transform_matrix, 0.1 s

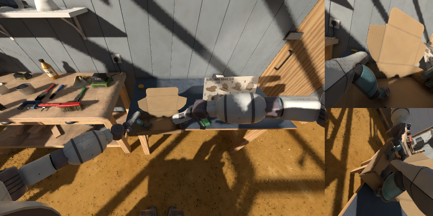R 597 -125 844, 43 -11 -90, -4 99 -15, 4, tips 22 47 152, 30 71 154, 6 71 151. L 635 103 822, 22 -78 -59, -95 -4 -31, 68, tips 35 -19 153, 30 -109 154, 6 -104 154. Base. Head 0 49. Camera 140 -1 1517, 66 0 -75, 0 -100 0
right matrix: -0.902 -0.044 0.429 0.597 -0.102 0.988 -0.113 -0.125 -0.419 -0.146 -0.896 0.844; gripper: 0.004; thumb: 0.022 0.047 0.152; index: 0.030 0.071 0.154; middle: 0.006 0.071 0.151
left matrix: -0.216 -0.950 0.224 0.635 -0.627 -0.041 -0.778 0.103 0.749 -0.309 -0.587 0.822; gripper: 0.068; thumb: 0.035 -0.019 0.153; index: 0.030 -0.109 0.154; middle: 0.006 -0.104 0.154
base: 0.000 0.000 0.000
head: -0.001 0.849

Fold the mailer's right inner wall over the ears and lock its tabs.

right matrix: -0.903 -0.048 0.428 0.598 -0.106 0.988 -0.113 -0.127 -0.417 -0.147 -0.897 0.838; gripper: 0.000; thumb: 0.024 0.075 0.139; index: 0.029 0.056 0.148; middle: 0.007 0.069 0.150
left matrix: -0.229 -0.944 0.237 0.634 -0.639 -0.038 -0.768 0.101 0.734 -0.327 -0.595 0.813; gripper: 0.075; thumb: 0.021 -0.011 0.153; index: 0.030 -0.108 0.155; middle: 0.006 -0.105 0.154
head: 0.001 0.848
